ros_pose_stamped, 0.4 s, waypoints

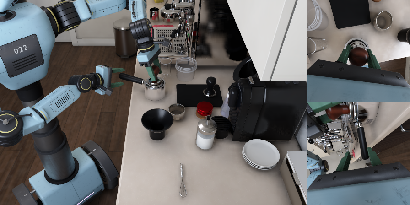R 246 317 1003, -5 93 -35, 16 -34 -93, 52. L 363 420 1024, 29 11 -95, 38 -92 1, 48. Camera 1063 -236 1721, -55 50 -67, 68 73 -2
right_pose: {position: {x: 0.2460, y: 0.3172, z: 1.0032}, orientation: {x: -0.819, y: -0.079, z: -0.024, w: 0.568}}
right_gripper: {position: 0.0519}
left_pose: {position: {x: 0.3625, y: 0.4200, z: 1.0240}, orientation: {x: -0.968, y: -0.193, z: -0.157, w: 0.026}}
left_gripper: {position: 0.0475}

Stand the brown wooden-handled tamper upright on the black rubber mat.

right_pose: {position: {x: 0.2456, y: 0.3168, z: 1.0031}, orientation: {x: -0.818, y: -0.079, z: -0.027, w: 0.569}}
left_pose: {position: {x: 0.3895, y: 0.4440, z: 1.0604}, orientation: {x: -0.968, y: -0.193, z: -0.158, w: 0.025}}
left_gripper: {position: 0.0375}
